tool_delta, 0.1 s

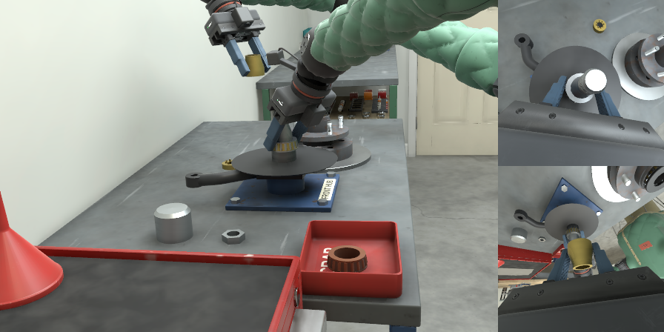R 1 142 1159, 36 81 -47, 79 0 61, 42. L 46 266 1048, -36 81 47, 79 0 61, 54. Camera 373, -2 29 96, 100 7 0

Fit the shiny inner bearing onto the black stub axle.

R500500500500500500490 L500500500500500500490
